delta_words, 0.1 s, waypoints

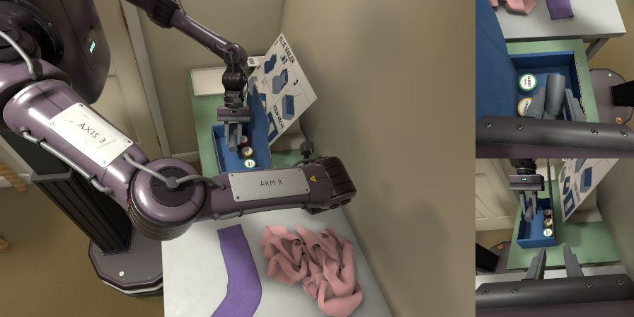R 154 615 434, -16 64 75, 98 0 20, 28. L 17 740 642, 1 82 -57, -100 0 -3, 30. Base. Camera 855, 4 80 61, 100 -5 0

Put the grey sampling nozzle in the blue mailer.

R near 1 tipaway 0 L right 1 down 19 near 4 ccw 1 close 12 B500500500
